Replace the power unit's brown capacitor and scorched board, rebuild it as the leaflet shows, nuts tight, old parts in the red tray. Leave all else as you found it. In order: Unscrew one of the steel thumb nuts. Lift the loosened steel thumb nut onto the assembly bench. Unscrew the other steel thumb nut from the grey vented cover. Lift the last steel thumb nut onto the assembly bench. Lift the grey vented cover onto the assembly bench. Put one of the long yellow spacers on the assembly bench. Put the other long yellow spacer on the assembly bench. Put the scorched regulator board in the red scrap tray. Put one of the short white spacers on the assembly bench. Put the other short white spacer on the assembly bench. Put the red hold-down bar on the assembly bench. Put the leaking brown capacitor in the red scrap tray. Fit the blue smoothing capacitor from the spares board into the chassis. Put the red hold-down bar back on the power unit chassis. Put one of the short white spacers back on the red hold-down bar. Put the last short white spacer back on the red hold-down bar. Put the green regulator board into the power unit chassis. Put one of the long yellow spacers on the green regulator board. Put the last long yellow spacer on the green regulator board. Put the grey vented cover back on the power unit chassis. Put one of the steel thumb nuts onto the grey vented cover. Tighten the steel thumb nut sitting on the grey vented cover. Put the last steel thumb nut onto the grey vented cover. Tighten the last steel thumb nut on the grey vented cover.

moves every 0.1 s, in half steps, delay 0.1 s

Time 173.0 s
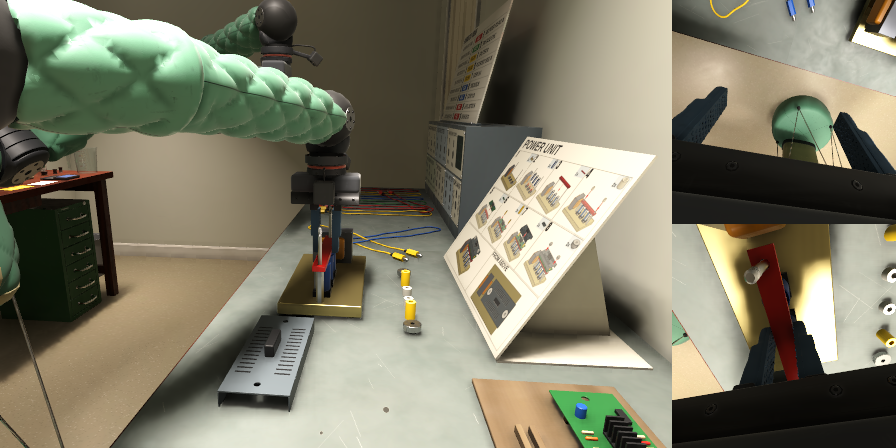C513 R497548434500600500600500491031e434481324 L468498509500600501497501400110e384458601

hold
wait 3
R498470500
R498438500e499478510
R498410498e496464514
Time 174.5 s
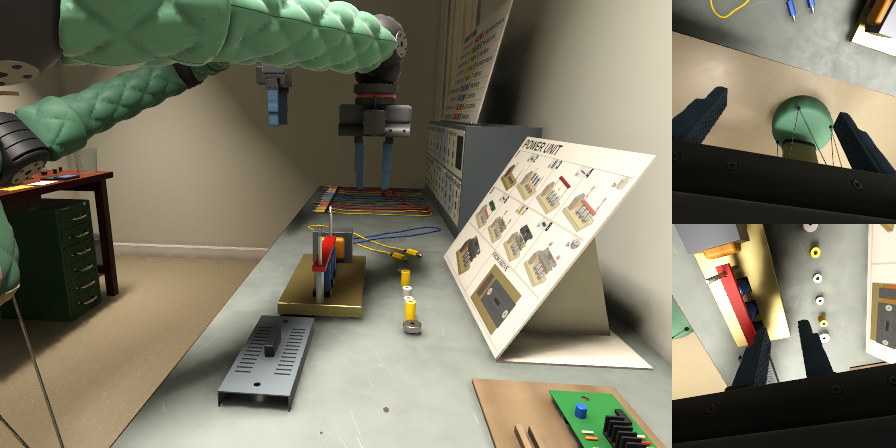C513 R518521434499600500600501491030e437471337 L468498509500600501497501400110e384458601

R557588498
R529606496e522564528
R510608498e516562515
R500596498502500498500e515556510
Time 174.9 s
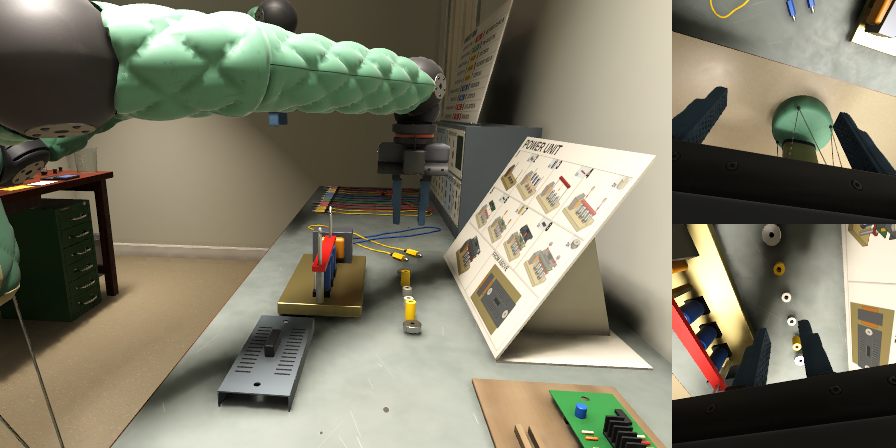C513 R532539433499600500600501491030e441481344 L468498509500600501497501400110e384458601

R498576498
R496544497
hold
hold
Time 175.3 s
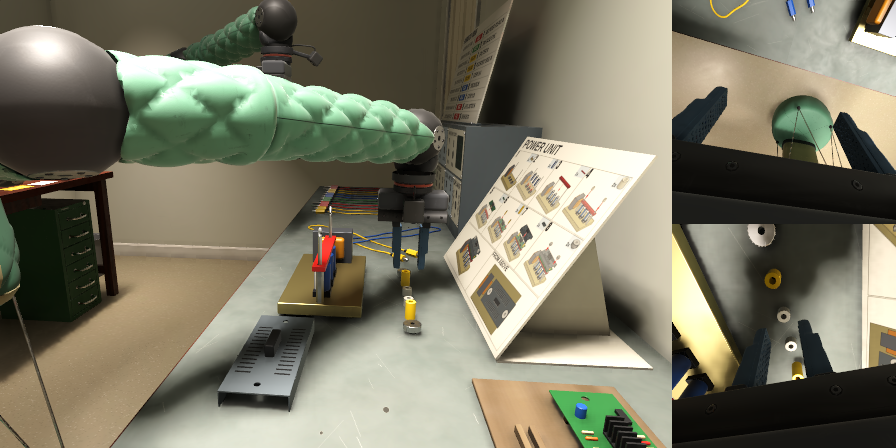C513 R532555433500600500600500491030e443489343 L468498509500600501497501400110e384458602

hold
R498514498
R500532500
R498544500
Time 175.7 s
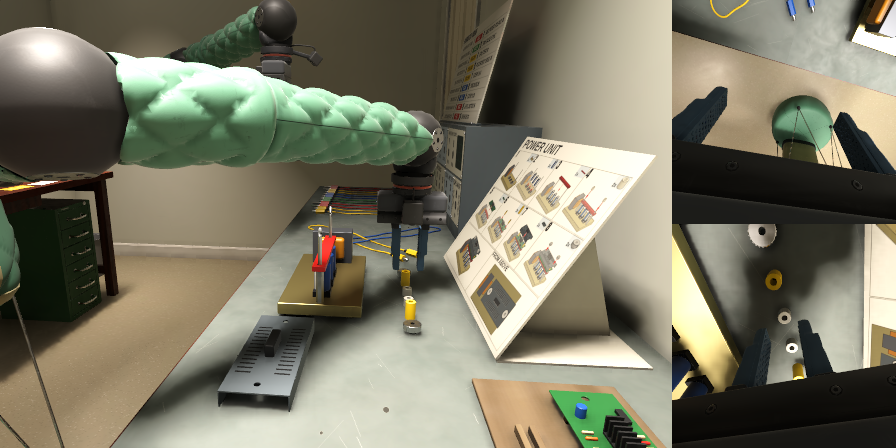C513 R532556433500600501600500491030e443490343 L468498509500600501497501400110e384458601

R498542500
R498532498
R498518498
R498506498
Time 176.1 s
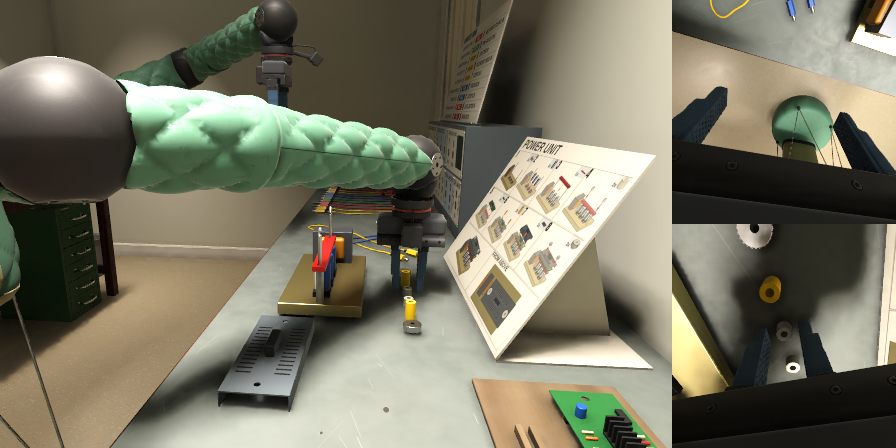C513 R532566434500600501600500491030e444495343 L468498509500600501497501400110e384458601

hold
R496498497500500500470
hold
hold
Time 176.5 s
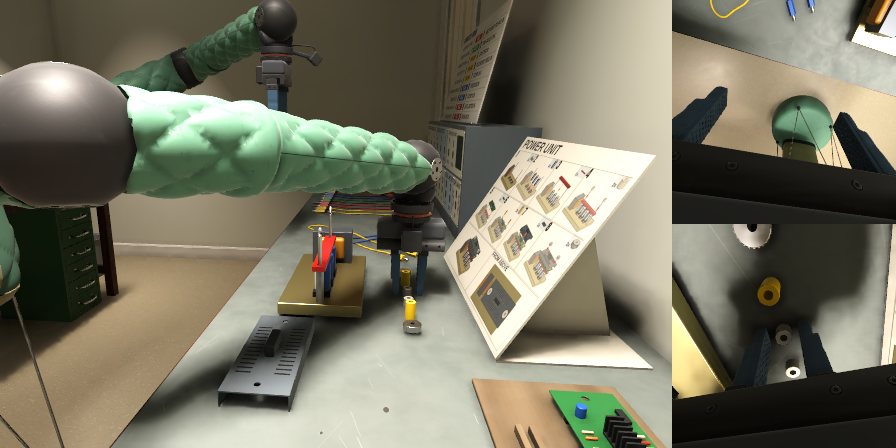C513 R532567434500600500600500491019e444495343 L468498509500600501497501400110e384458601

hold
hold
R498496500
hold
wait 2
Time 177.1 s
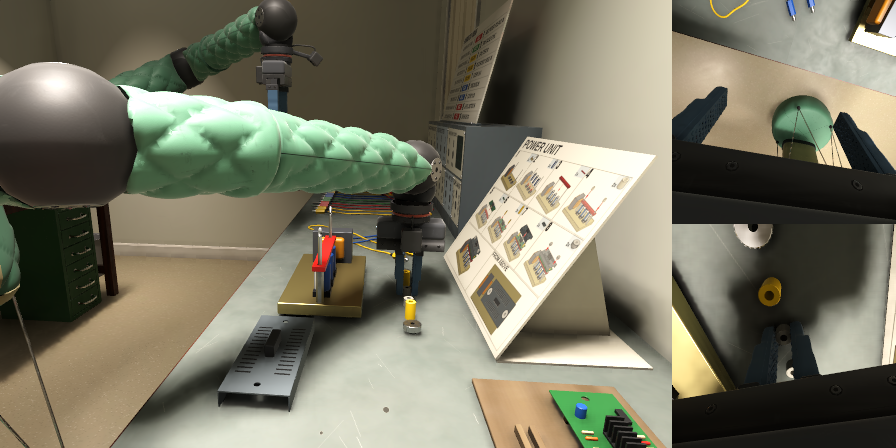C513 R532567434500600500600500491015e444495343 L468498509500600501497501400110e384458601

R498484498
R498468498
R498452498
R498442498
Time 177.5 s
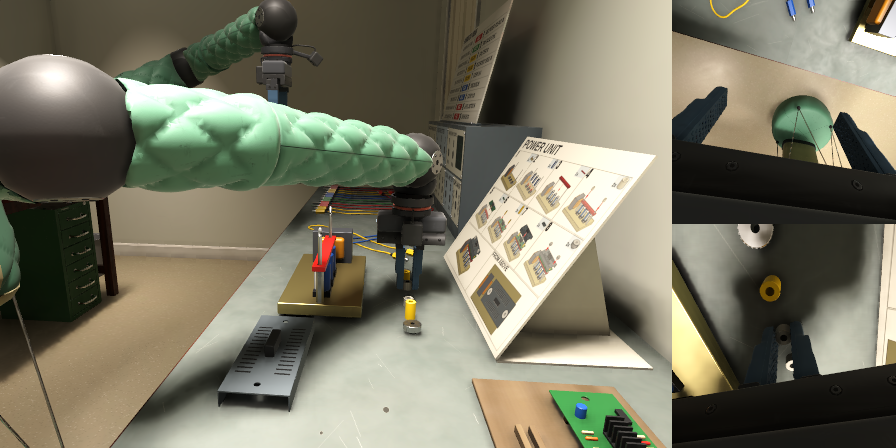C513 R532563434500600500600500491015e443494343 L468498509500600501497501400110e384458601

R498420498
R496402499
R492390503
R483394506
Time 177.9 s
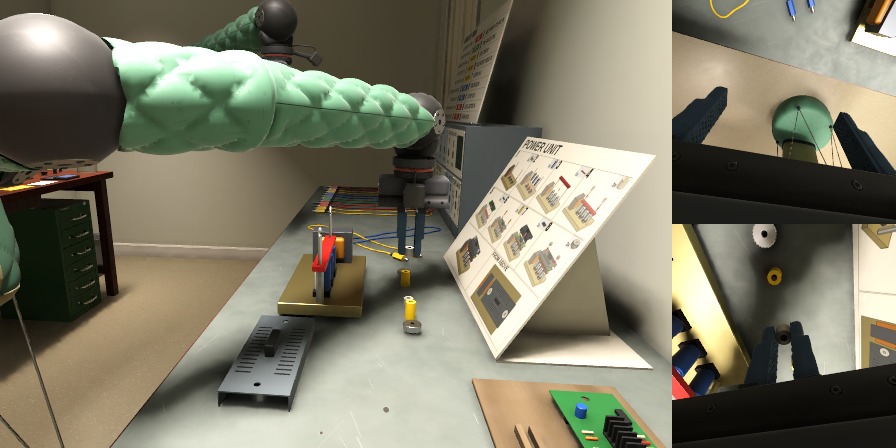C513 R532546434500600500600500491015e442487343 L468498509500600501497501400110e384458601

R466404513e494456515
R446416522
R427436532
R413460540
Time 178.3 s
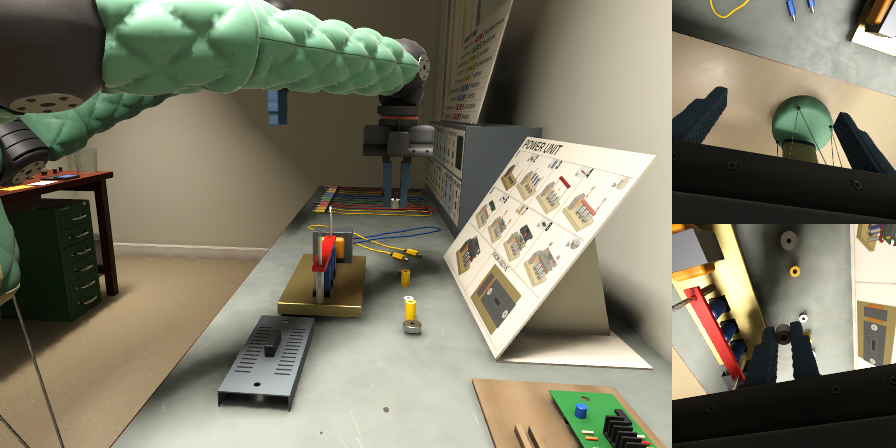C513 R524527438500600500600500491015e439475342 L468498509500600501497501400110e384458601

R407480541
R407490543
R418496536
R435498529e501494510
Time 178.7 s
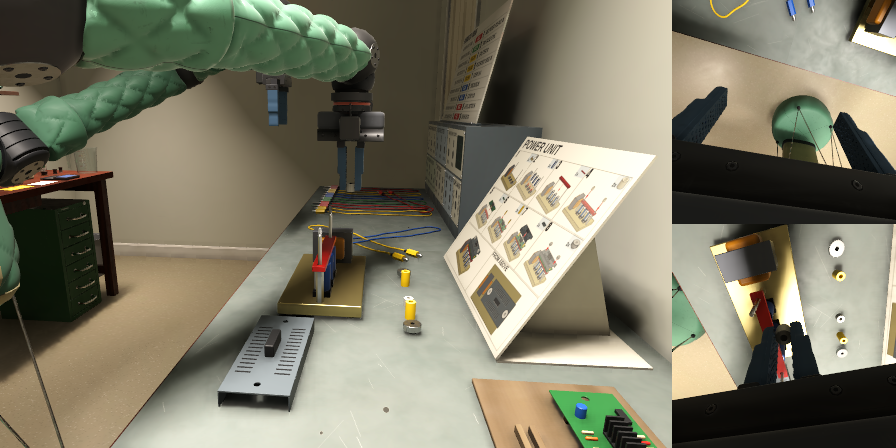C513 R505523447500600500600500491015e437470339 L468498509500600501497501400110e384458601

R461498515e502498510
Re506508511
R496498497500498500500
hold
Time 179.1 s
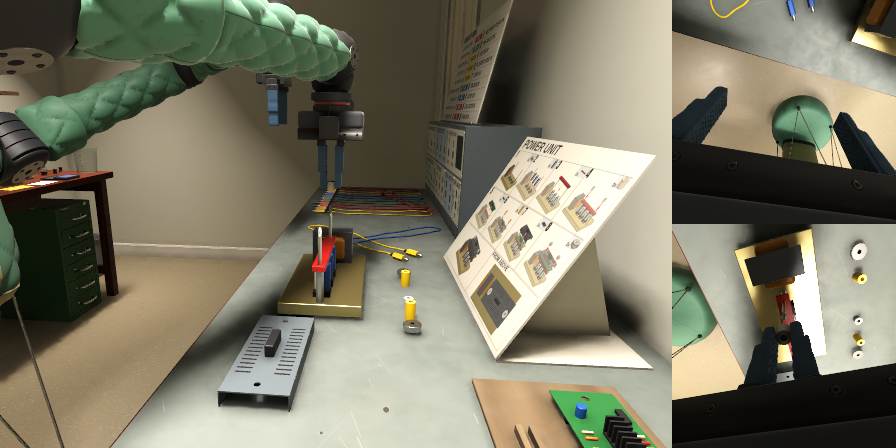C513 R498523450500600500600500491015e436468339 L468498509500600501497501400110e384458601

hold
R498510500
R498522500
R498530498
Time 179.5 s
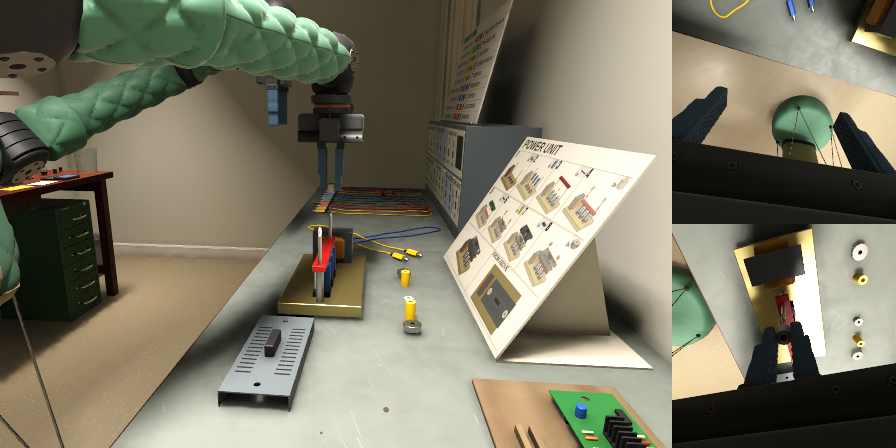C513 R498525450500600500600500492015e436469339 L468498509500600501497501400110e384458601

R498530498
R496528497
R496526497
R498518498
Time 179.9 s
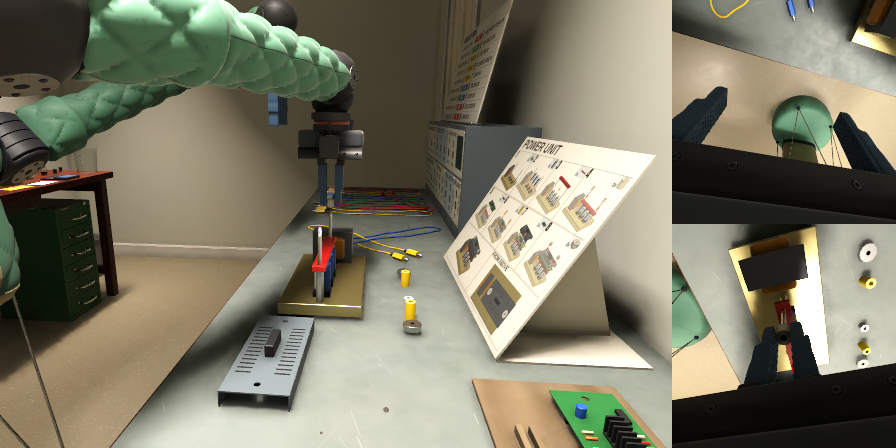C513 R498532450500600500600500492015e437472338 L468498509500600501497501400110e384458601

R498512500
R498508500
R498506498
R498502498
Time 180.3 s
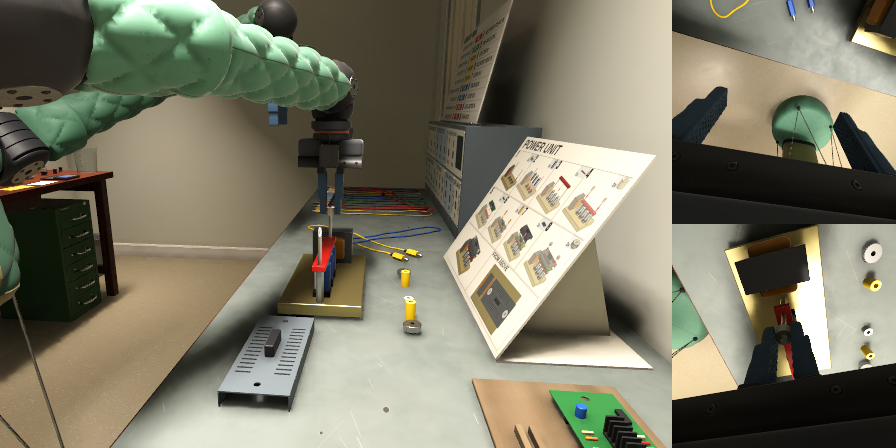C513 R498535450500600500600500492015e438474338 L468498509500600501497501400110e384458601

hold
hold
hold
R496514497
R496530497
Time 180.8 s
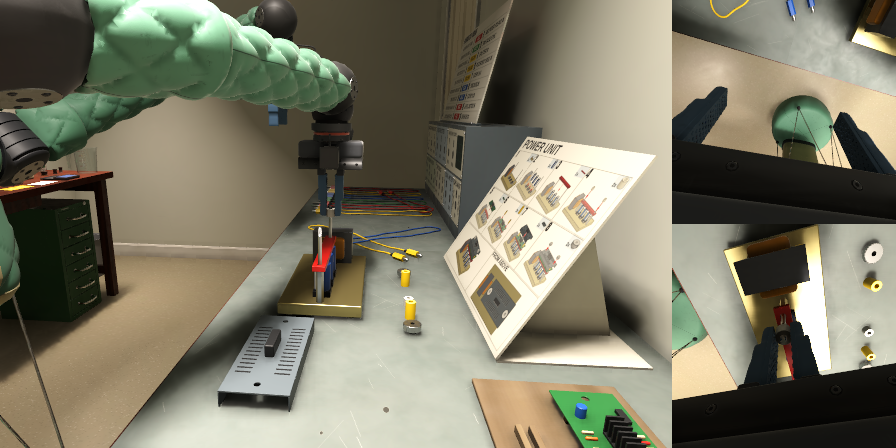C513 R498536450500600500600500492015e438475338 L468498509500600501497501400110e384458601

R498538498
R498536498
R498526500
R498516500
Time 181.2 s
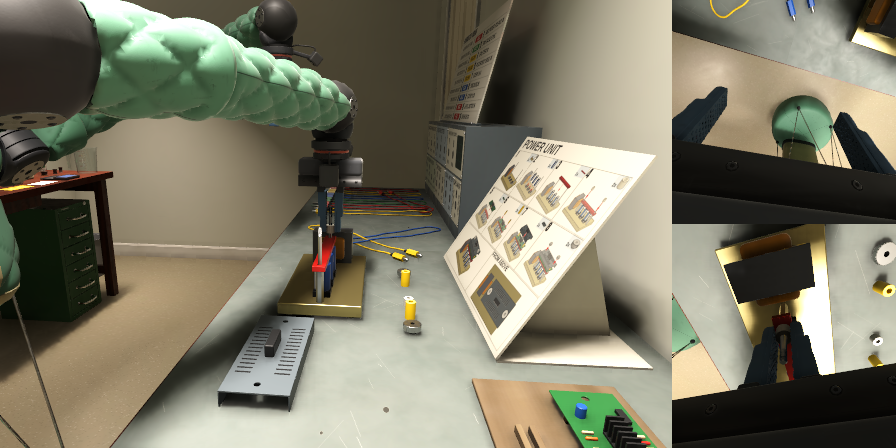C513 R498544450500600500600500492015e439478338 L468498509500600501497501400110e384458601

R498506498
hold
R498500498
hold
R498500498500500500515
hold
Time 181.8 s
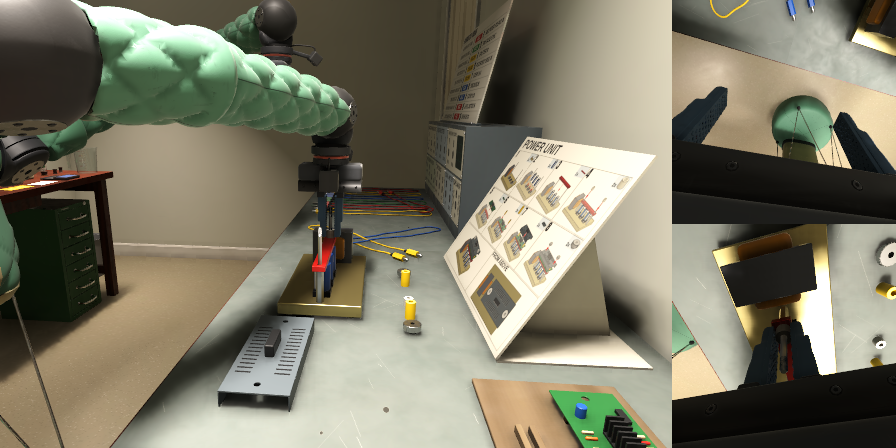C513 R498546450500600500600500492015e439480338 L468498509500600501497501400110e384458601

hold
hold
hold
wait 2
R498472498e502492514
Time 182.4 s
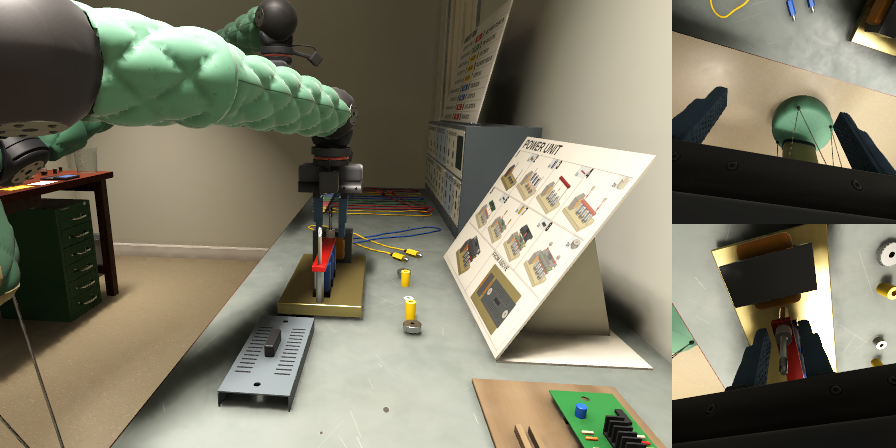C513 R498546450500600500600500492030e439480338 L468498509500600501497501400110e384458601

R498446500e498478514
R496420499
R499412496
R515406484
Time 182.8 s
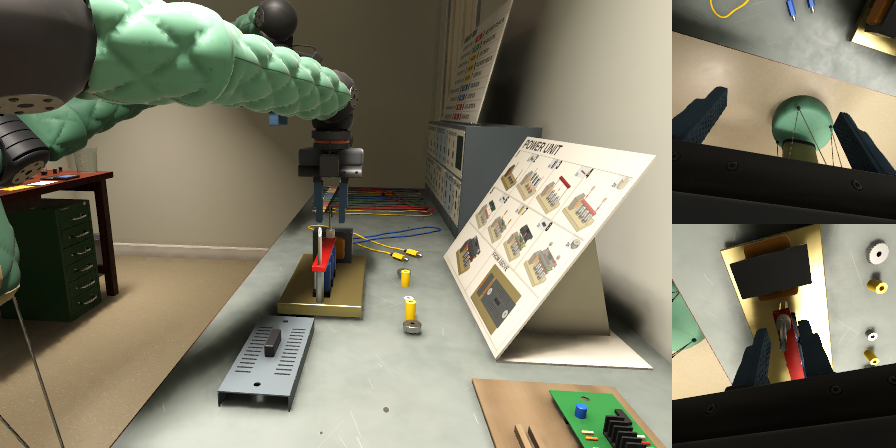C513 R498537450500600500600500492030e438474338 L468498509500600501497501400110e384458601

R533416470
R556444450
R572476434
R582496427e508520503
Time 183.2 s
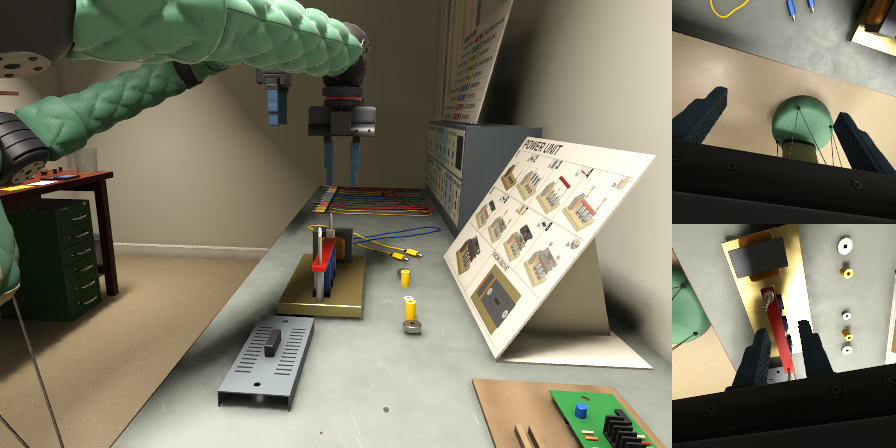C513 R507520442500600500600500492030e436470337 L468498509500600501497501400110e384458601

R582504427e509520507
R574520434
R570540440
R554568451
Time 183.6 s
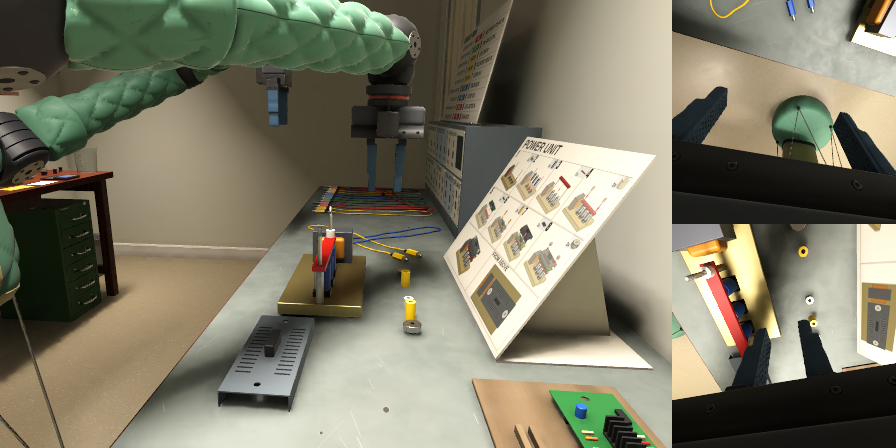C513 R522522430499600500600501492030e436472336 L468498509500600501497501400110e384458601

R535588467
R517602482
R503598494
R498590498
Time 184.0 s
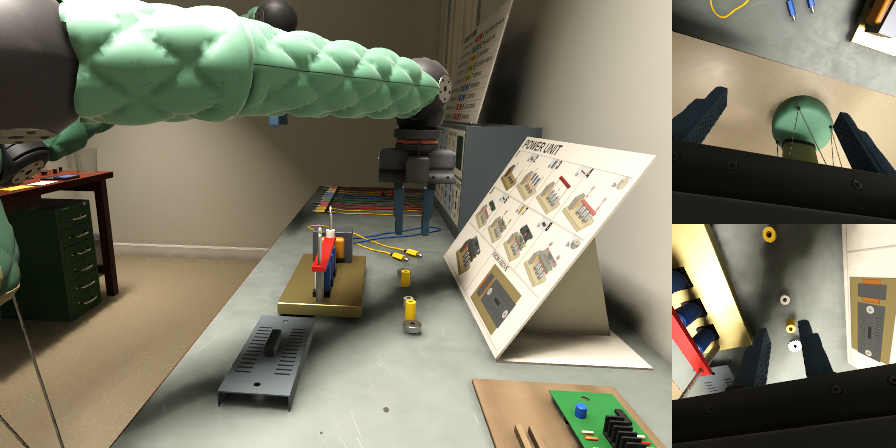C513 R531543422499600500600501492030e439485334 L468498509500600501497501400110e384458602

R496568499500502500500e512542514
R496536499e508522515
R496512499
hold
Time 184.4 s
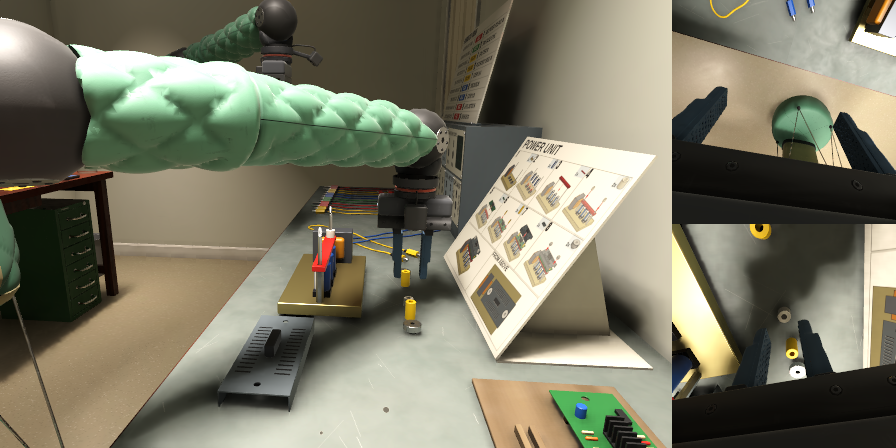C513 R531555422499600500600501491030e440489334 L468498509500600501497501400110e384458602

hold
R498514498
R498532498
R498544498
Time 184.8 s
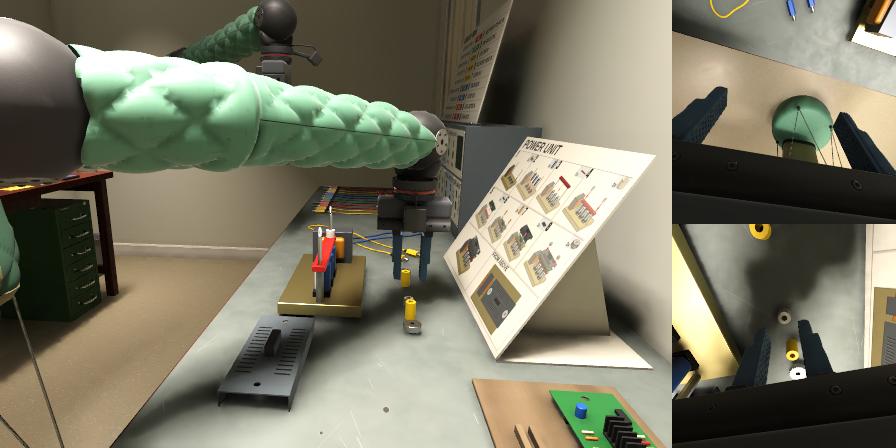C513 R531558422499600500600501491030e440491334 L468498509500600501497501400110e384458601

R498540498
R498532500
R498520500
R498508500
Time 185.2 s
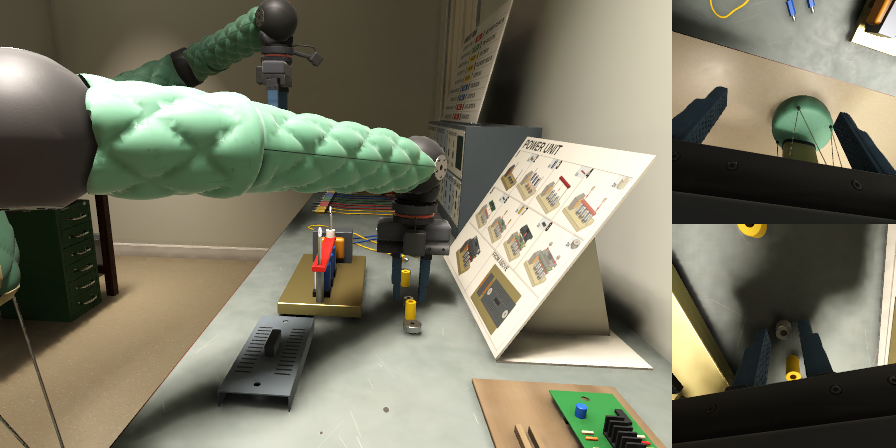C513 R531565422499600500600501491030e441494334 L468498509500600501497501400110e384458602

hold
hold
R498496498500500498470
hold
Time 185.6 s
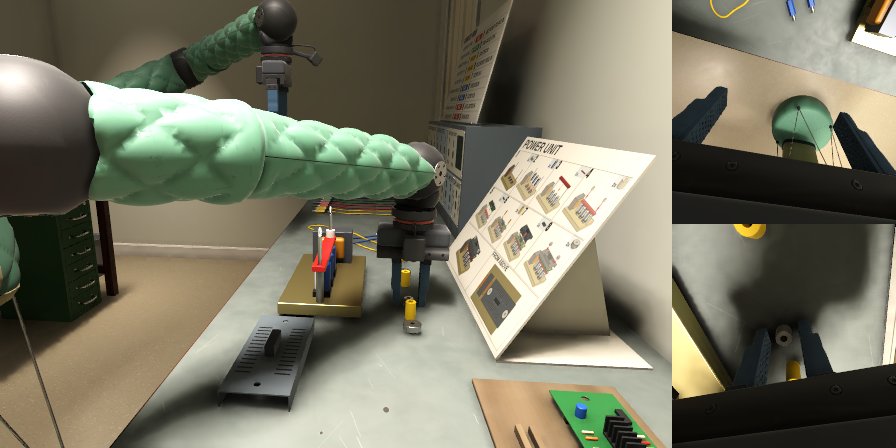C513 R531567423500600500600500491030e441495334 L468498509500600501497501400110e384458602

hold
hold
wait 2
R496484497
R496470497
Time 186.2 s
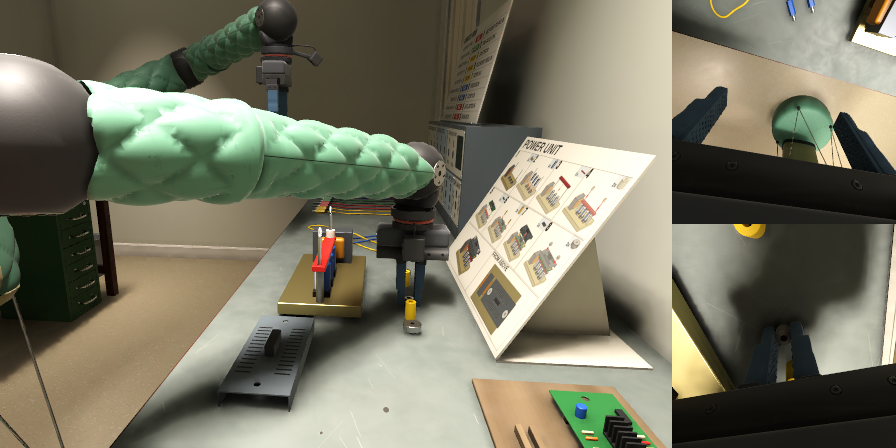C513 R531567422500600500600500491015e441494334 L468498509500600501497501400110e384458602

R498452498
R498440500
R498420500
R496402497
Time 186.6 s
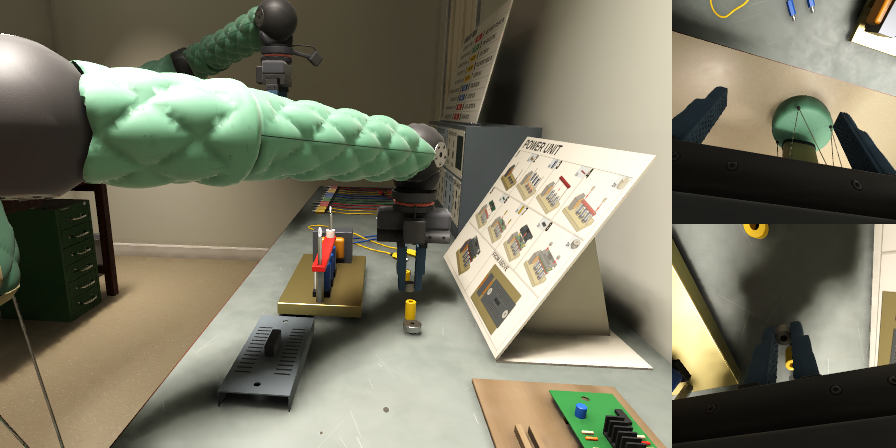C513 R531558422500600500600500491015e440491334 L468498509500600501497501400110e384458602

R490390497
R481392493e496458512
R463404489e488454496
R444416482e481462475
